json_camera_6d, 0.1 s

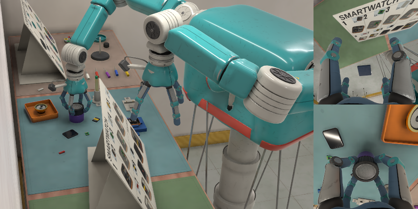R -294 13 1808, -5 86 50, 23 -48 85, 53, tips 0 -33 122, 33 0 122, 0 33 122, -33 0 122. L 3 8 1225, -5 86 51, -61 -43 66, 126, tips 0 73 123, 73 0 123, 0 -73 123, -73 0 123. Base. Camera 991, 5 -86 -51
{"right": {"position": [-0.294, 0.013, 1.808], "rotation": [-0.971, -0.160, 0.177, 0.234, -0.478, 0.846], "gripper": 0.053, "thumb": [0.000, -0.033, 0.122], "index": [0.033, 0.000, 0.122], "middle": [0.000, 0.033, 0.122], "ring": [-0.033, 0.000, 0.122]}, "left": {"position": [0.003, 0.008, 1.225], "rotation": [-0.789, 0.275, -0.549, -0.612, -0.430, 0.664], "gripper": 0.126, "thumb": [0.000, 0.073, 0.123], "index": [0.073, 0.000, 0.123], "middle": [0.000, -0.073, 0.123], "ring": [-0.073, 0.000, 0.123]}, "base": [0.000, 0.000, 0.000]}

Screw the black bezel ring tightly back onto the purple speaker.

{"right": {"position": [-0.294, 0.012, 1.806], "rotation": [-0.989, -0.113, 0.096, 0.139, -0.492, 0.859], "gripper": 0.058, "thumb": [0.000, -0.037, 0.122], "index": [0.036, 0.000, 0.122], "middle": [0.000, 0.036, 0.122], "ring": [-0.036, 0.000, 0.122]}, "left": {"position": [0.003, 0.008, 1.225], "rotation": [-0.789, 0.274, -0.549, -0.612, -0.430, 0.664], "gripper": 0.126, "thumb": [0.000, 0.073, 0.123], "index": [0.073, 0.000, 0.123], "middle": [0.000, -0.073, 0.123], "ring": [-0.073, 0.000, 0.123]}, "base": [0.000, 0.000, 0.000]}
